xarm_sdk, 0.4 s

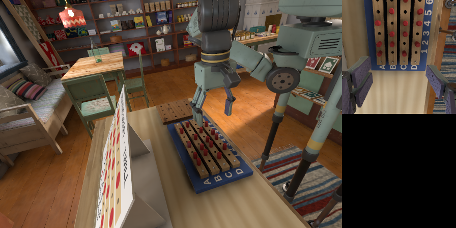R 537 272 211, 0 0 -100, -94 -33 0, 80. Base. Camera 604 661 472, 11 -83 -54, -99 -6 -11
arm.set_servo_cartesian([536.9, 271.7, 211.4, 179.8, 0.0, -70.5])
arm.set_gripper_position(570)
base.move(0.0, 0.0, 0.0)

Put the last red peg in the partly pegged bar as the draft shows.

arm.set_servo_cartesian([536.5, 273.3, 212.1, 180.0, 0.3, -70.4])
base.move(0.0, -0.1, 0.0)
